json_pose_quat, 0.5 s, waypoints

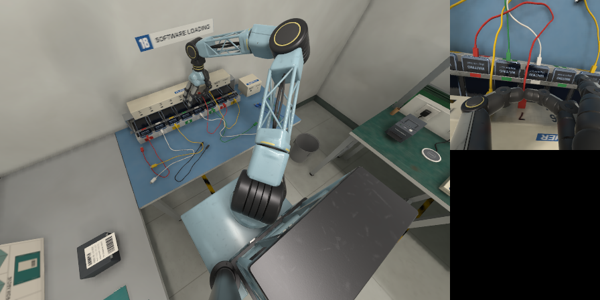R 766 -191 948, 0 5 -100, -4 100 5, 0, tips 0 -13 158, 30 103 172, 0 7 160, -30 102 172. Base. Camera -3 163 1631, 44 -31 -85, -57 -82 0
{"arm": {"position": [0.766, -0.191, 0.948], "rotation": [0.000, -0.019, 0.999, 0.025], "gripper": 0.000, "thumb": [0.000, -0.013, 0.158], "index": [0.030, 0.103, 0.172], "middle": [0.000, 0.007, 0.160], "ring": [-0.030, 0.102, 0.172]}, "base": [0.000, 0.000, 0.000]}

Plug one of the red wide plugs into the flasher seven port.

{"arm": {"position": [0.765, -0.191, 0.949], "gripper": 0.016, "thumb": [0.000, -0.021, 0.158], "index": [0.030, 0.125, 0.156], "middle": [0.000, 0.019, 0.160], "ring": [-0.030, 0.124, 0.157]}, "base": [0.000, 0.000, 0.001]}
